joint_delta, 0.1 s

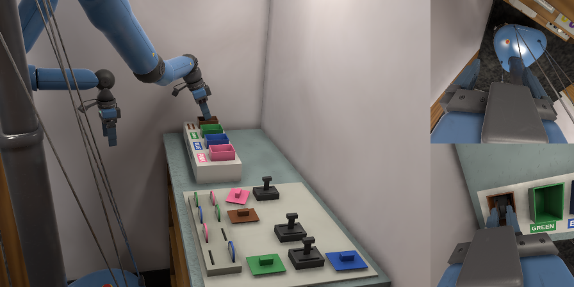R joints -46 39 49 -18 -79 63, 553 174 117, 33 -9 -94, -27 -96 0, 20. L joints -4 -45 130 0 -85 4, 165 210 64, 0 0 -100, 0 -100 0, 94. Torso joints 830. Base. Camera -62 -1143 617, 41 82 -40, 90 -44 2

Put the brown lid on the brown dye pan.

R503485551502467486510 L500500500500500500500 B500500500
